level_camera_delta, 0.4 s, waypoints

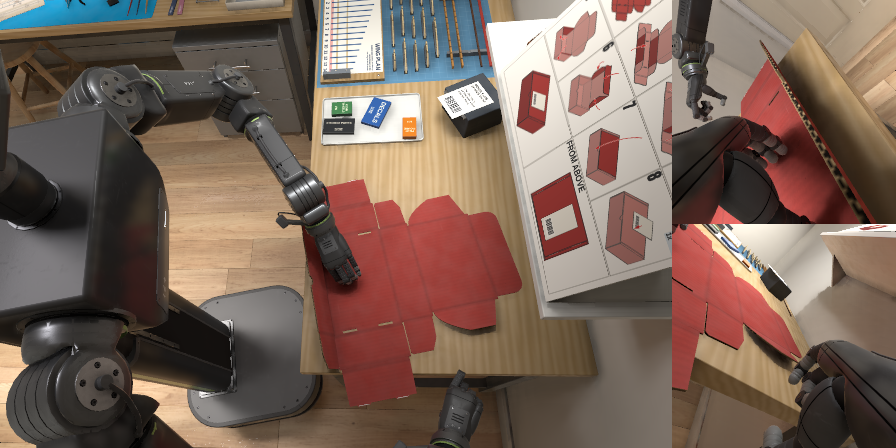R 139 889 52, 21 94 29, 34 -34 87, 29, tips 13 11 90, 13 68 91, 6 37 62, -8 34 56, -18 33 51. L -81 907 330, 25 97 4, -27 3 96, 67, tips 13 1 105, 18 -79 105, 3 -79 106, -10 -79 102, -24 -80 90. Base. Camera 1723, -9 90 43, 99 10 0

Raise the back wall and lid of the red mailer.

R499500499500500500501t500500499m500499500r501500500l500500500 L499511501500500500499t500499500m500500500r500499500l500500500 B500500500
